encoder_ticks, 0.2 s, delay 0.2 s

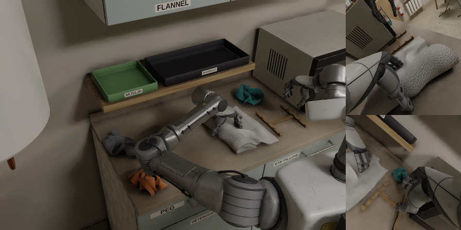R joints 60 74 -57 125 51 -58 56, 656 -241 144, 16 6 -99, 93 32 17, 49, tips 13 18 134, 25 83 135, 7 83 135, -11 84 132. L joints 61 40 -54 96 83 -61 -16, 672 35 17, 1 -4 -100, -23 97 -4, 104, tips 8 14 131, 25 -116 133, 6 -116 134, -11 -114 131. Torso joints 661. Base. Camera -419 521 996, 78 -18 -61, -23 -97 -1
2728,2889,1401,3469,2632,1385,2680,49,13,18,134,25,83,135,7,83,135,-11,84,132,2748,2500,1431,3141,2991,1356,1861,104,8,14,131,25,-116,133,6,-116,134,-11,-114,131,661,0,0,2048

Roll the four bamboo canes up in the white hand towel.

2728,2889,1401,3469,2632,1385,2680,50,14,19,134,25,84,135,7,84,135,-11,85,132,2746,2504,1433,3145,2993,1355,1860,98,10,7,133,24,-107,135,6,-108,136,-11,-107,131,661,0,0,2048
